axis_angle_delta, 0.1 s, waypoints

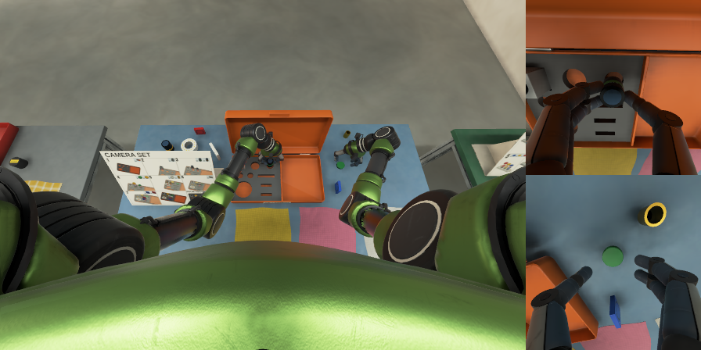R 504 -398 62, 0 0 -100, -24 -97 0, 59, tips 0 -39 146, 12 38 147, -12 37 147. L 494 -36 80, -1 0 -100, -7 -100 0, 26, tips 0 22 145, 12 -21 146, -12 -20 146. Base. Head 0 69. Camera 90 -2 939, 36 0 -93, 0 -100 0

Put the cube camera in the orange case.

right position: 0.1 0.0 0.0; rotation: -0.98 -0.18 0.03 0.1; gripper: 6.0; thumb: 0.0 0.0 0.0; index: 0.0 0.0 0.0; middle: 0.0 0.0 0.0
left position: 0.1 -0.1 -0.2; rotation: -0.27 -0.22 0.94 1.0; gripper: 1.2; thumb: 0.0 -1.2 -0.4; index: 0.0 1.1 -0.3; middle: 0.0 0.9 -0.3
base: -0.1 0.0 0.0
head: 0.0 -0.1
